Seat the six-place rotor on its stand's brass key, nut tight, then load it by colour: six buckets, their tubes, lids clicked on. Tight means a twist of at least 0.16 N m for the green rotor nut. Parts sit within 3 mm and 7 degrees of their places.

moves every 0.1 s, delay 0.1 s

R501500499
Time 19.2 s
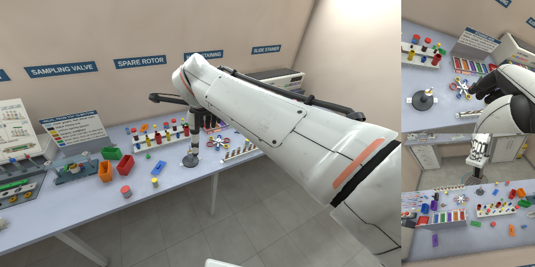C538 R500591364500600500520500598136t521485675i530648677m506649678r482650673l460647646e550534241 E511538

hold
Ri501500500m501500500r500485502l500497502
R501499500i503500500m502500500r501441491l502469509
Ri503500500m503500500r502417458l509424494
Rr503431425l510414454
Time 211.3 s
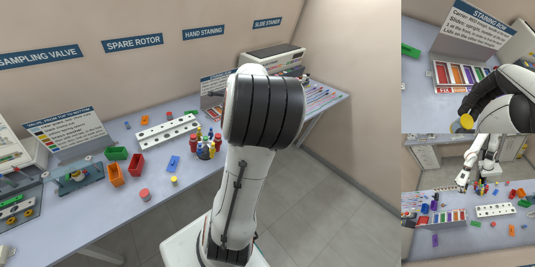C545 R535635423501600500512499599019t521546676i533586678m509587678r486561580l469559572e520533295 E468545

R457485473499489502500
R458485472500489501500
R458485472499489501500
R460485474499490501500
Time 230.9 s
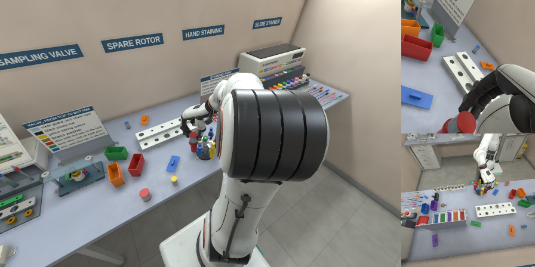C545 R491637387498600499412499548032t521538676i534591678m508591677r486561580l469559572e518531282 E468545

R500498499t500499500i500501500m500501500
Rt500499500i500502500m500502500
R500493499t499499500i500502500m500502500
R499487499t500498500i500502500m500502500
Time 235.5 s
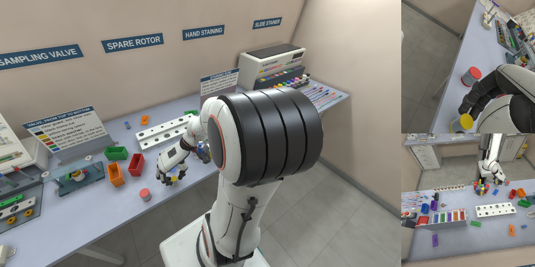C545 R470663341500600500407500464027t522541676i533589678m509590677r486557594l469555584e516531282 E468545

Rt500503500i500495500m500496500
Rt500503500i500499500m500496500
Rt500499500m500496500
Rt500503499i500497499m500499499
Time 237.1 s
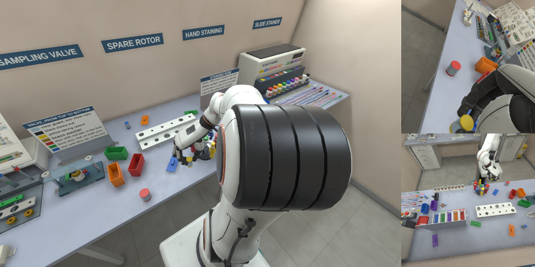C545 R489641355499600500402499479019t521544676i534584678m508585677r486559581l469559573e518531275 E468545

R538470526499508498500r500502499
R538470526499508499500
R536472525500507499500
R534473524500507499500
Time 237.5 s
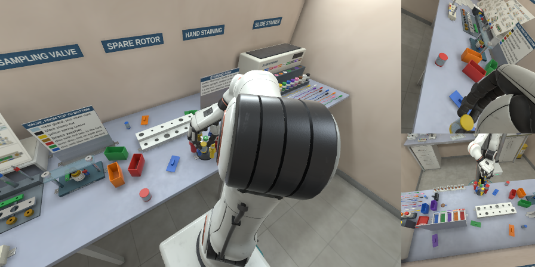C545 R505628366499600500400499491019t521544676i534584678m508585677r486560580l469559573e518531279 E468545

R527482519500506498500
R517495512
R508502506500501499500
hold
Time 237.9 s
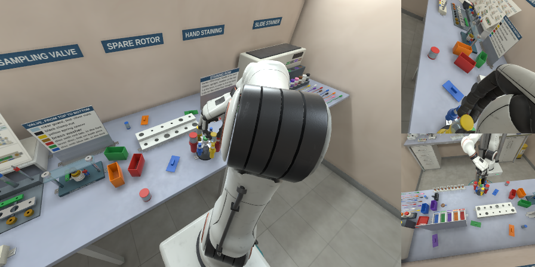C545 R515622373500600500400500497019t521544676i534584678m508585677r486560580l469559573e520531284 E468545

hold
hold
R500504499499500500500
R500509499
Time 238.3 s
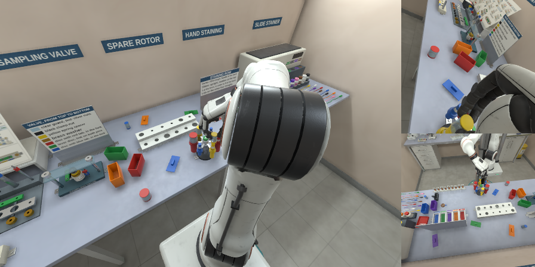C545 R515622373500600500400500498019t521544676i534584678m508585677r486560580l469559573e520531285 E468545

R500514500499500501500
R500516500
R500518499
R500517499
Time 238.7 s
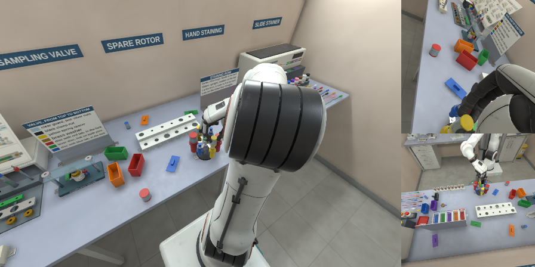C545 R515629373499600498400499498019t521544676i534584678m508585677r486560580l469559573e521532287 E468545

R500514500
R500510500
R500508499
R499507499
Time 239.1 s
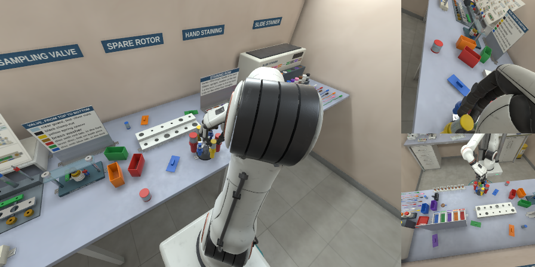C545 R515635373499600498400499498019t521544676i534584678m508585677r486560580l469559573e521532289 E468545

hold
hold
hold
hold
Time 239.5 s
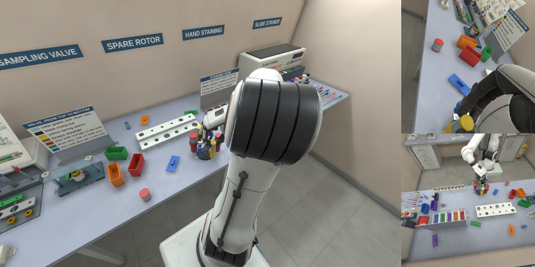C545 R515636373499600498400499498019t521544676i534584678m508585677r486560580l469559573e522532290 E468545

hold
hold
R500504499
R500509499t503526492i497485495m500488495
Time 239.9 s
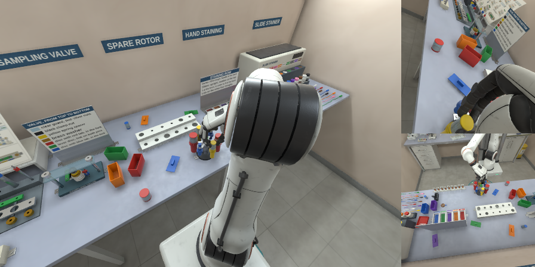C545 R515636373499600498400499498019t521544676i534584678m508585677r486560580l469559573e522532290 E468545

R500512500t504533488i497482493m500485493
R500514500t504534487i497482493
R500513500t504535487m499485494
R500512500499500500500i496483494r499501499
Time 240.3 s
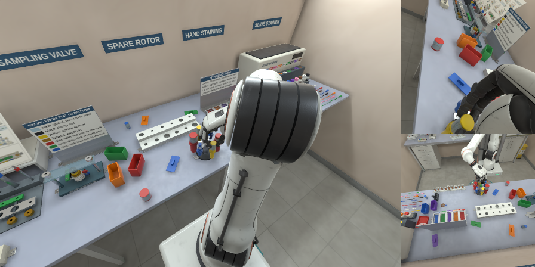C544 R515638374498600499400498498018t522545676i534583677m509584676r486560580l469559573e522532291 E468545

R500509500
R500505500
R500498500
R500492500
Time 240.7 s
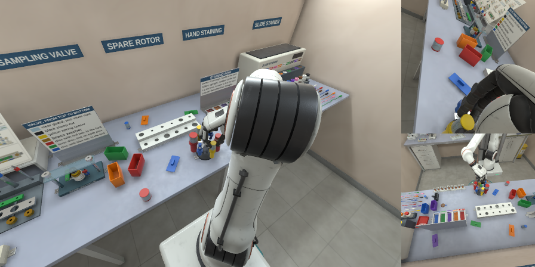C545 R515637373498600498400498498018t522545676i534584678m508584677r485561579l469559573e522532291 E468545

R499490499
R500491499
R500495500
hold
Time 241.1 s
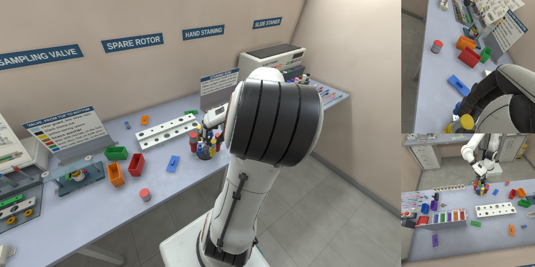C545 R515634373499600498400499498018t522546676i534584678m508585677r485561579l469559573e521532289 E468545

hold
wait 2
R500502499501500500500i497481493m500484492l500500499
R500505499
R499506500
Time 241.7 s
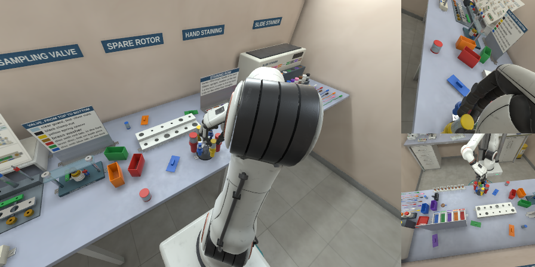C545 R515634373499600498400498498018t522546676i534584678m508585677r485561579l469559572e521532289 E468545

R499506500501500500500
hold
hold
hold
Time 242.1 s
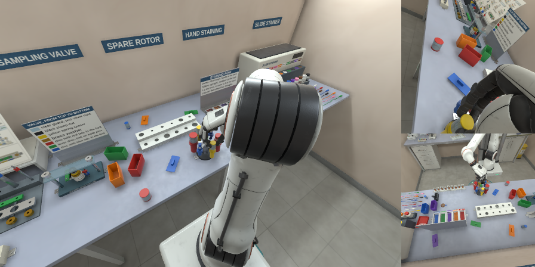C545 R515637373499600499400498498017t522545676i535584678m509585677r485561579l468559572e521532290 E468545

hold
hold
Rt503529490i496485495m499486494
R500499500t501512497i498494498m500494498
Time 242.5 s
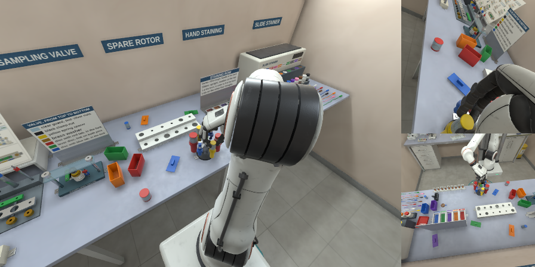C545 R515637373498600499400498498017t522545676i535584678m509585677r485561579l468559572e521532289 E468545

Rt500499500i501500500m501500500
R500498499t500499500i501501500m500501500
R500493499t500499500i500502500m500502500
R499485500t500499499i499502499m500502499
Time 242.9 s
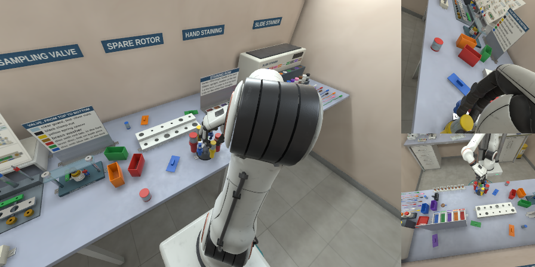C545 R515636373498600499400498498022t521543676i535585678m509586678r485561579l468559572e521532289 E468545

R494475503500501500500t500496499i500505499m500504499r500500501l500500501
R485470507500502500500t500491500i500511500m500509500r500499502l500499502
R471479514500504500500t500494501i499510501r500497509l501497507
R458494520499506500500r500498506l502496507
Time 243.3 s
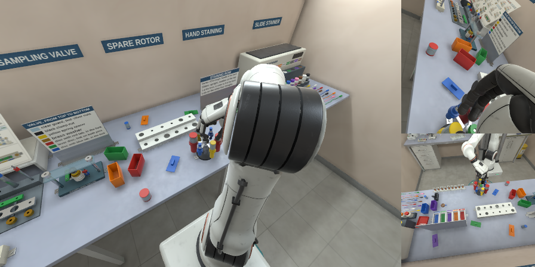C545 R512627375498600500400498499032t521538675i535591677m509591677r485561580l468559573e520532286 E468545

R452501523500507500500i499501500r501496506l502498507
R452502524501508500500t500501500r501498505l501500505
R452501523501508500500l500501504
R452502523501507501500r500500503l501500503
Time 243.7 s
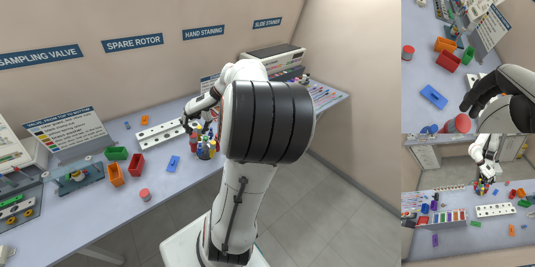C545 R493625385500600498400500509040t521535676i534597678m509597678r486556589l470555582e519532289 E468545

R453502523502507501500r499500502
R452502524502508501500r499501502
R452502523502507501500
R452502523502507501500r500501501
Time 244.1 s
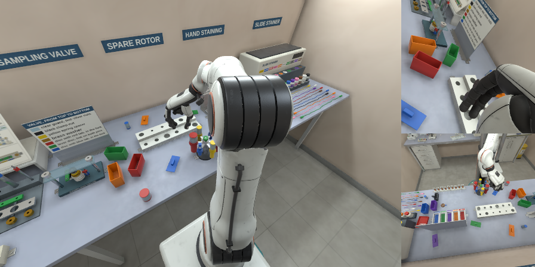C545 R472626395501600498402501520039t521536676i534597678m509597678r486556592l470555584e515533296 E468545

R452502524502508501500
R453501523502508502500
R453501523502507502500
R452502523502507501500
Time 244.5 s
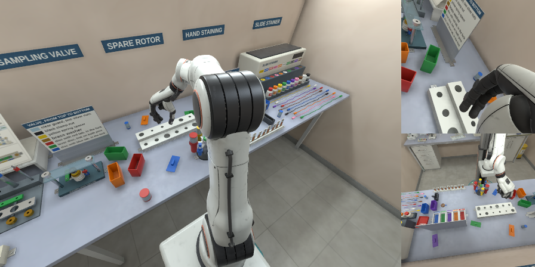C545 R451627405501600498405501531039t521536676i534597678m509597678r486557593l470555585e510536305 E468545

R453503523502507501500
R453502523502507501500
R453501524502508501500
R453501524502508501500
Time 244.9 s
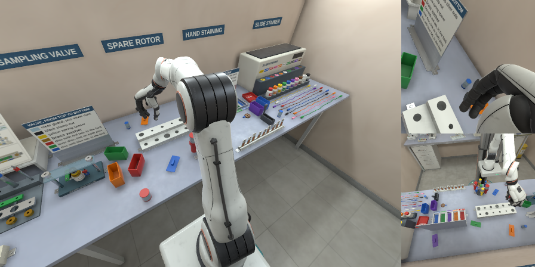C545 R430628415501600498409501540039t521536676i534597678m509597678r486557593l470555585e501542315 E468545

R453502523502507501500
R452503523502507501500
R452502524502507501500
R452502524502507501500
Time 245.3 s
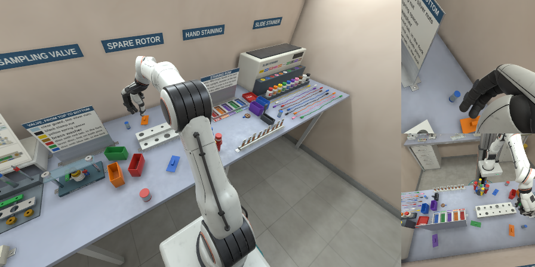C545 R410629426501600498414502550039t521536676i534597678m509597678r486557593l470555585e490551325 E468545

R455506523502507501500
R457512522502507501500
R463525519502506501500
R471537515502504500500
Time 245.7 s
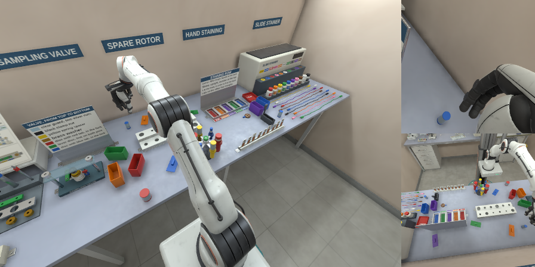C545 R390631436501600499419501559039t521536676i534597678m509597678r486557593l470555585e477568335 E468545

R483544510501503501500
R493544505
R500534502
R502521500
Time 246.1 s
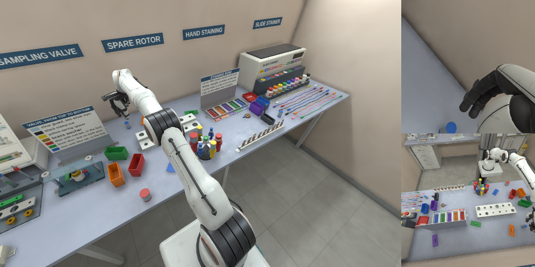C545 R381649440501600499422501563039t521536676i534597678m509597678r486557593l470555585e470581340 E468545

R502509500
R502503500501500500500
hold
R501499500
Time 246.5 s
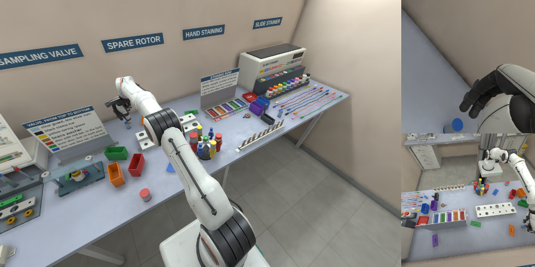C545 R381654440500600500422500563039t521536676i534597678m509597678r486557593l470555585e471581340 E468545

hold
hold
hold
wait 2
R502498499
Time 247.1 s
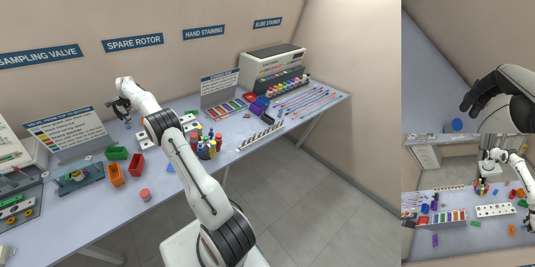C545 R381654440501600500422500563039t521536676i534597678m509597678r486557593l470555585e470581340 E468545

hold
hold
hold
R500503499
R499507499
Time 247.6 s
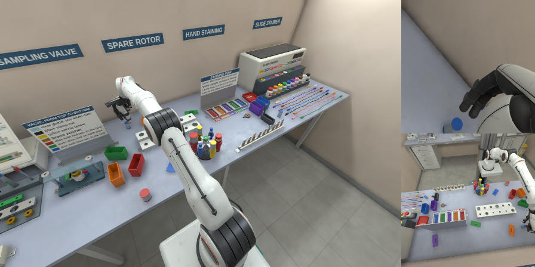C545 R381654440501600500422500563039t521536676i534597678m509597678r486557593l470555585e471581340 E468545

R499513498
R499516498
R500515499
R501511499500500501500
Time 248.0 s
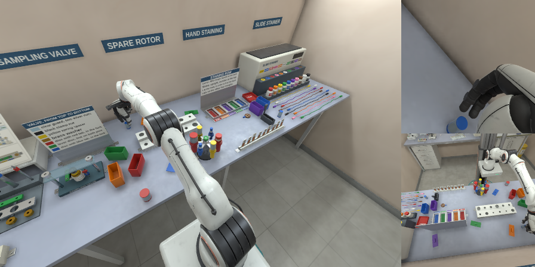C545 R380659440501600500422501563039t521536676i534597678m509597678r486557593l470555585e470582340 E468545

hold
R501500500
hold
hold
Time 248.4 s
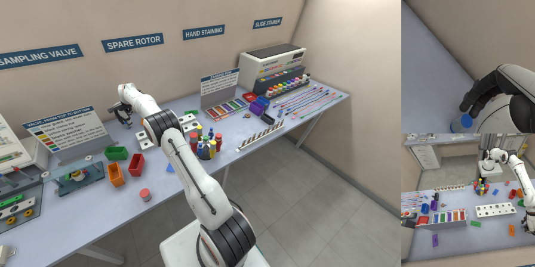C545 R380663440500600500422500563039t521536676i534597678m509597678r486557593l470555585e470583341 E468545

Rt500502500i500497500m500498500
Rt500504500i500495500m500496500
Ri500495500m500496500
Rt500504500i500495500m500496500
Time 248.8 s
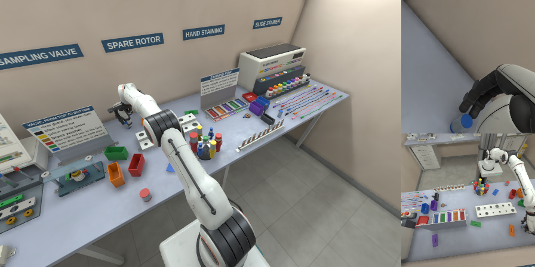C545 R380663440500600500422500563035t521538676i534594678m509595678r486557593l470555585e470583341 E468545

Rt500503500i500495500m500496500
Rt500503500i500495500m500496500
Rt500503500i500495500m500496500
Rt500504500i500495500m500496500
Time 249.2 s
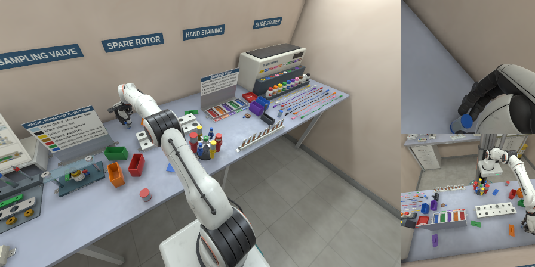C545 R380663440500600500422500563025t522542676i534588678m509590678r486557593l470555585e470583341 E468545

Ri500495500m500496500
Rt500499500i500499500m500496500
Rm500496500
Rm500495500
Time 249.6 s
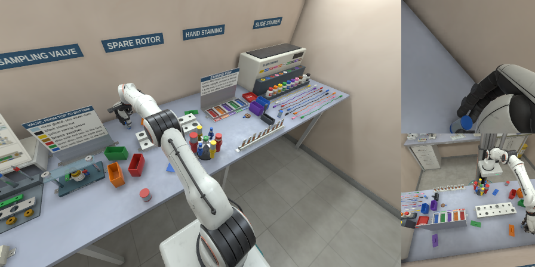C545 R380663440500600500422500563019t521544677i534584679m509585678r486557593l470555585e470583341 E468545

Rt500504499i500497499m500500499
Rt500510498i499495499m500498499r500501497l500501497
R501498499t500511498i499495499r500500496l501500496
R501492499m500497499r500500496l501501496
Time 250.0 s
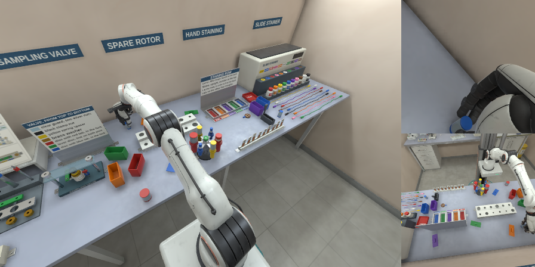C545 R380663440500600500422500563018t521544676i534583678m509583678r486557593l470556584e470583341 E468545

R504485498500501500500t501510498i499494498m500495498r500500496l501501496
R514477496500503500500t502511497i499492497m500494497r500500496
R526473492500505500500r500501496l500501497
R538474489500508500500t502514496i498491497m500493497r500501496l500501497
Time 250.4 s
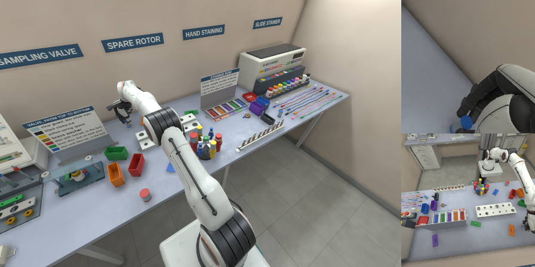C545 R383658439500600500423500564016t521545676i534583678m509583678r486557587l470557579e472578339 E468545

R547480486500510500500t502516495m500492497r500501496l500501497
R550485485499511499500t502518495i498490497r499501496l500501497
R551485485499511499500t502519495m499491497l500501497
R550485485499511499500r499502498
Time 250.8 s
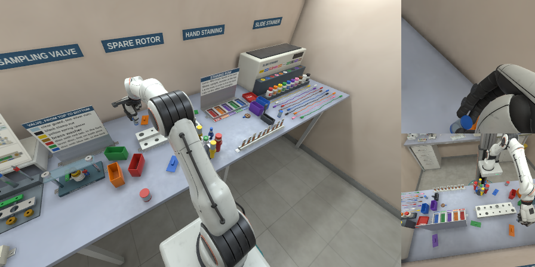C545 R401648434499600500433499574015t521546676i534582678m509583677r486558582l469558575e483558329 E468545

R551485485499511498500m499491496r500502498
R551485485499511498500
R550485485499511498500
R550485485499511498500
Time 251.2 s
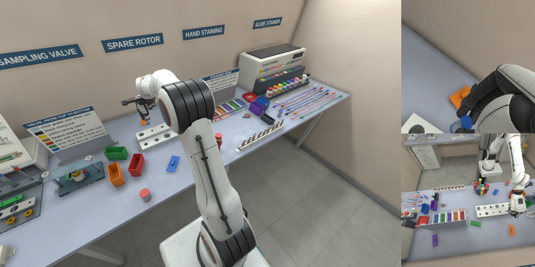C545 R422642428499600501447499585015t521546676i534582678m509582678r486560580l469559573e494545317 E468545

R549485485499511499500
R551485485499511499500
R551484485499511498500
R550485485499511498500
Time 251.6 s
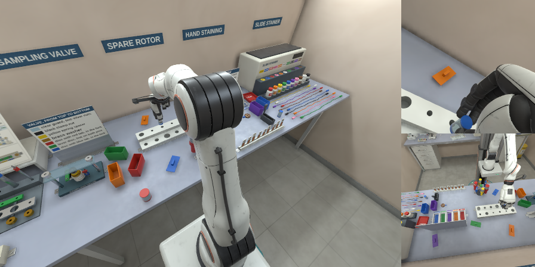C545 R444636421498600501462499592015t521546677i534582678m508582678r486560580l469559573e504537304 E468545

R549485486499510498500
R550485486499510498500
R551484485499511499500
R551484485499511499500
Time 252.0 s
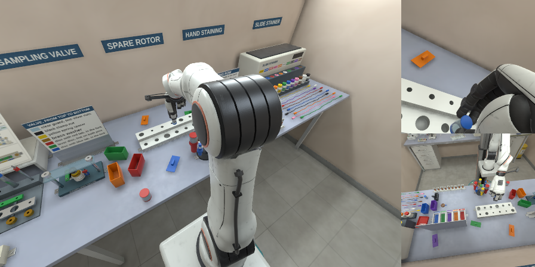C545 R466630415499600501477499597015t521546677i534582678m508582678r486560580l469559573e512532291 E468545

R550485486499511498500
R550485486499511498500
R550485486499511499500
R550484486499511499500
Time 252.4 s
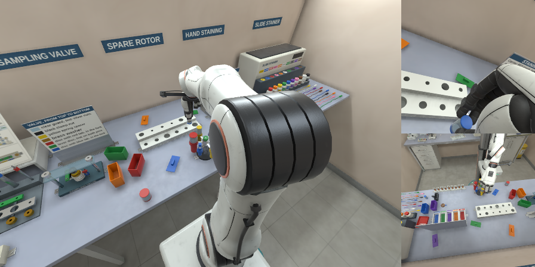C545 R488623408499600501494499600015t521546677i534582678m508582678r486560580l469559573e517531278 E468545

R549486486499511498500
R545494487499510498500
R539503489499509498500
R523509494
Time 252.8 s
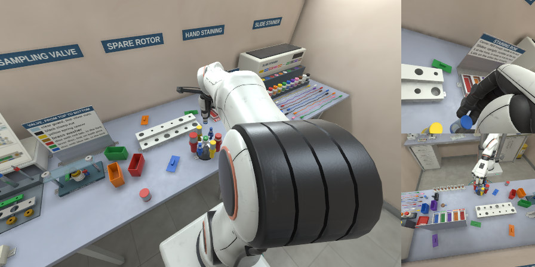C545 R508619402499600501510500599015t521546677i534582678m508582678r486560580l469559573e518531268 E468545

R509512498499502499500
R503508501t502515496m500493497r499501499l500500499
R501503501t501513497i498492498m500495498
R500500500500500499500i498492497
